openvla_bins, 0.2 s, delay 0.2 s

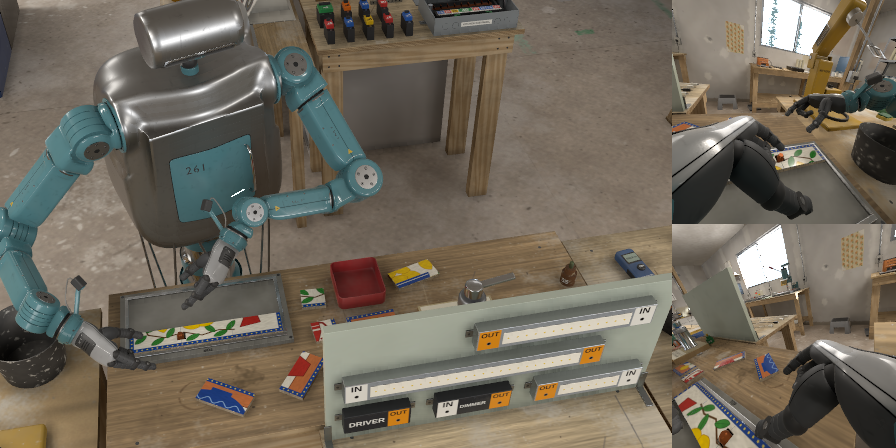R -395 260 1671, 74 18 65, 44 60 -67, 50, tips 15 2 124, 15 91 126, 6 43 74. L -329 144 1783, -75 57 33, -17 -65 74, 50, tips 15 -2 125, 15 -91 125, 6 -44 74. Base. Camera 1381, -1 -75 -67

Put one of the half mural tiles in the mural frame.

128 128 128 128 128 128 134 128 128 128 128 128 128 128 128 128 128 128 128 128 128 128 132 128 128 128 128 128 128 128 128 128 130 161 123
